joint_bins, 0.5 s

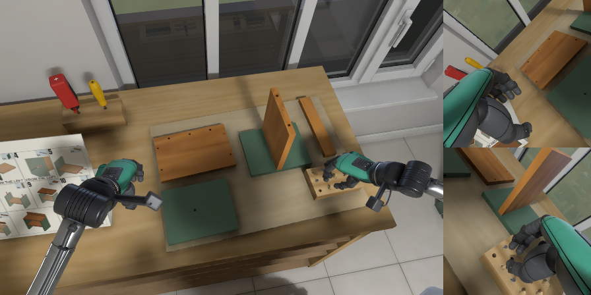R joints 41 78 -43 127 67 -49 23, 450 -211 102, 6 11 -99, 89 45 10, 16, tips 15 31 125, 24 62 126, 6 62 126, -10 40 66, -21 39 60. L joints 99 80 -78 114 84 -69 22, 487 303 235, -1 -1 -100, -97 25 1, 50, tips 15 -14 124, 21 -79 125, 4 -79 125, -13 -80 121, -28 -81 109. Torso joints 277. Base. Camera 191 179 880, 49 -12 -87, -24 -97 1

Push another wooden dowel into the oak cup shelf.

134 120 125 120 141 107 95 43 128 128 128 128 128 128 128 128 128 128 128 128 128 128 128 128 128 128 128 128 128 128 132 128 128 128 128 128 128 128 128 128 128 128 128 128 128 128 128 128 128 128
